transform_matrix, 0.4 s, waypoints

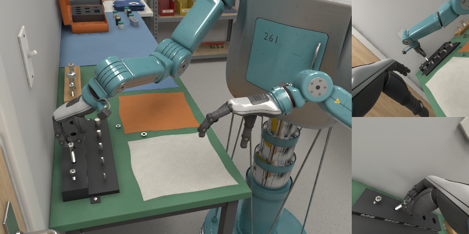R 613 -308 915, 4 -5 -100, 58 -81 6, 6, tips 15 35 124, 22 59 126, 4 52 125. L 407 10 982, 32 -27 -91, -69 59 -42, 96, tips 15 12 123, 21 -106 124, 4 -106 125. Base. Camera 971 323 1430, -66 -54 -53, -65 76 4
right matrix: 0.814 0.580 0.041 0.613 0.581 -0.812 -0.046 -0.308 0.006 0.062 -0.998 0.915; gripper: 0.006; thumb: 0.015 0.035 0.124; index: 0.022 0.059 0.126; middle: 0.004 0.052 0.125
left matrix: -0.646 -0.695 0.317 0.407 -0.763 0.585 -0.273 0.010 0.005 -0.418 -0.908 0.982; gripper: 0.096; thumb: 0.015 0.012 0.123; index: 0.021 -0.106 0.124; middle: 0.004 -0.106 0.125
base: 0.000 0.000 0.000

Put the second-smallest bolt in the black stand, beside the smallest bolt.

right matrix: 0.814 0.580 0.041 0.613 0.582 -0.812 -0.046 -0.308 0.006 0.061 -0.998 0.910; gripper: 0.000; thumb: 0.019 0.052 0.118; index: 0.020 0.040 0.119
